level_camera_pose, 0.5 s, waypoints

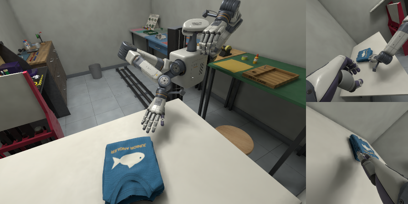R -1 537 547, -12 97 -22, -36 -25 -90, 29, tips 55 104 75, 27 143 97, 4 153 101, -18 145 97, -39 121 88. L 234 219 696, -17 97 -19, 68 25 69, 22, tips 15 -28 124, 21 -66 125, 4 -65 125, -13 -67 121, -28 -68 109. Base. Camera 1362, -3 58 81, 100 5 0
R500634387488597478464475410029t500500500i500500500m500500500r500500500l500500500 L558555424483597481568525569022t500500500i500500500m500500500r500500500l500500500 B500500500

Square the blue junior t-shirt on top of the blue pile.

R516634376486596474459471413029l500502497 L558555424483597481568525569023t500501500i500499500l500501500
